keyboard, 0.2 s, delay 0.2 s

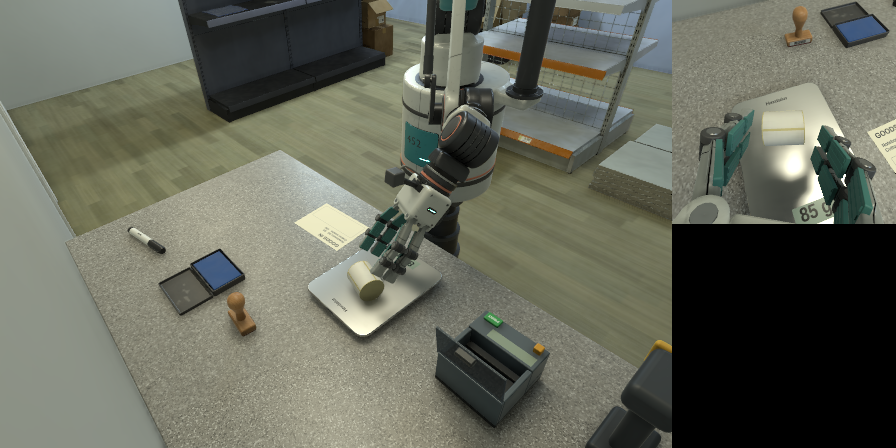R 43 535 572, -60 76 -26, -18 18 97, 78. Camera 625, -4 62 78, 100 7 0

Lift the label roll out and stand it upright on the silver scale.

> a3 r3 k3 e4 l6
